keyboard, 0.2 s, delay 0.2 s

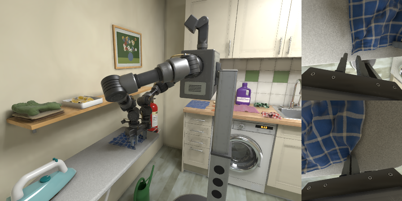R -50 557 1126, -6 100 -7, 44 8 90, 2. L -112 509 954, -3 99 12, 68 -7 73, 26. Base. Camera 1451, 0 23 97, 100 1 0

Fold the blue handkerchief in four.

R> d1 w1 x2 L> d2
